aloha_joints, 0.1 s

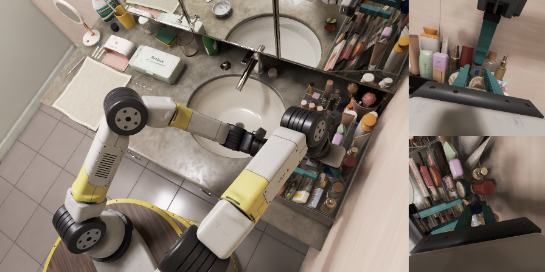R joints -3 45 14 61 -38 74 -3, 765 -143 1058, 17 -28 -95, 42 -85 32, 26. L joints 14 54 23 100 108 52 15, 747 -109 1023, 50 -86 -3, -87 -50 0, 39. Camera 531 -258 1937, 2 44 -90, 80 -54 -25
[0.238, 0.937, 0.406, 1.740, 1.882, 0.902, 0.262, 0.36, -0.060, 0.783, 0.243, 1.073, -0.671, 1.285, -0.059, 0.24]

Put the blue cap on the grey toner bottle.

[0.238, 0.937, 0.406, 1.740, 1.882, 0.902, 0.262, 0.36, -0.061, 0.783, 0.245, 1.077, -0.664, 1.286, -0.057, 0.00]
